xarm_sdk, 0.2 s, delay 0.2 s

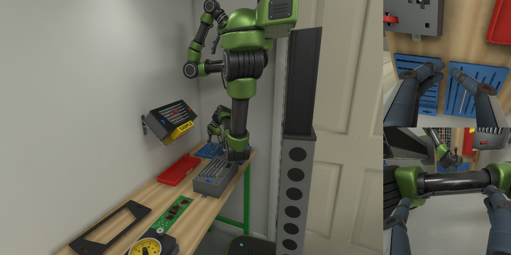R 253 -230 1513, 0 0 -100, 100 0 0, 126, tips 0 -75 146, 12 74 147, -12 74 147. L 315 -174 945, -7 2 -100, 99 -11 -7, 9, tips 0 14 145, 12 -12 146, -12 -12 147. Base. Camera -54 969 1471, 40 -86 -31, -92 -40 -7
right.set_servo_cartesian([253.2, -230.1, 1513.3, -179.9, 0.0, 90.0])
right.set_gripper_position(850)
right.move_thumb(0.0, -74.9, 145.6)
right.move_index(11.5, 73.6, 146.7)
right.move_middle(-11.5, 73.6, 146.7)
left.set_servo_cartesian([315.3, -174.4, 945.1, -175.9, -0.5, 83.5])
left.set_gripper_position(59)
left.move_thumb(0.0, 13.5, 145.5)
left.move_index(11.5, -12.3, 146.4)
left.move_middle(-11.5, -12.4, 146.6)
base.move(0.0, 0.0, 0.0)

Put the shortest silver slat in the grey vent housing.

right.set_servo_cartesian([253.0, -230.3, 1513.3, -179.8, -0.1, 90.0])
left.set_servo_cartesian([358.7, -283.7, 914.0, -176.1, 0.0, 83.5])
left.set_gripper_position(60)
left.move_thumb(0.0, 13.5, 145.0)
left.move_index(11.5, -12.6, 146.5)
left.move_middle(-11.5, -12.6, 146.4)
